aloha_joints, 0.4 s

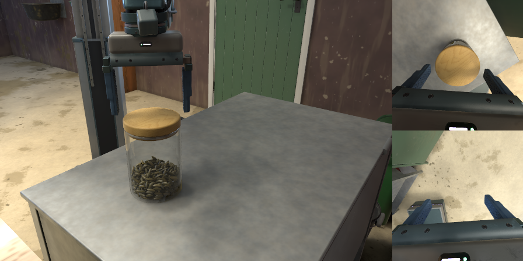R joints 41 22 62 17 -104 -11, 685 -465 206, 0 0 -100, 0 -100 0, 110. L joints 36 0 70 0 -105 0, 684 237 170, 0 0 -100, 0 -100 0, 110. Torso joints 857. Camera 1193 265 353, -91 9 -41, 10 100 0
[0.629, -0.006, 1.216, -0.008, -1.838, 0.003, 1.00, 0.714, 0.383, 1.076, 0.295, -1.814, -0.185, 1.00, 0.857]

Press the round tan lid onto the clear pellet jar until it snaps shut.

[0.676, -0.006, 1.305, -0.008, -1.975, 0.002, 1.00, 0.714, 0.383, 1.075, 0.294, -1.814, -0.185, 1.00, 0.857]
